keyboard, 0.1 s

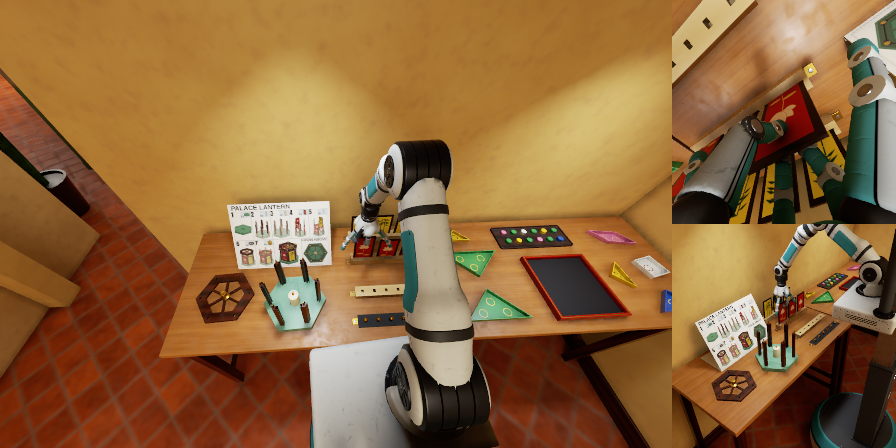R 122 840 616, 0 100 0, -6 0 100, 1, tips 0 -7 145, 94 -31 143, 6 7 147, -6 7 147, -99 -32 140. Base. Camera 1816, 0 76 64, 100 0 0

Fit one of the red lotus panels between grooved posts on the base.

> r15 z8 index -2 1 1 middle 0 0 1 little 2 1 1
